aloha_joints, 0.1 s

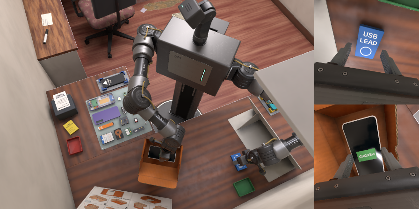R joints 94 -16 -118 77 -70 9 77, 482 42 62, 3 -14 -99, -96 -27 1, 68. L joints 94 77 -121 121 -66 -5 -3, 317 455 45, -10 -10 -99, 70 -71 0, 71. Torso joints 782. Base. Camera 835 136 1352, -42 -18 -89, -44 90 3
[1.644, 1.335, -2.116, 2.120, -1.157, -0.089, -0.058, 0.65, 1.644, -0.283, -2.066, 1.338, -1.222, 0.160, 1.351, 0.62, 0.782, 0.000, 0.000, 0.000]

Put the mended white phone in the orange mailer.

[1.644, 1.336, -2.117, 2.121, -1.157, -0.090, -0.059, 0.65, 1.590, -0.293, -2.098, 1.302, -1.197, 0.124, 1.336, 0.55, 0.782, 0.000, 0.000, 0.000]
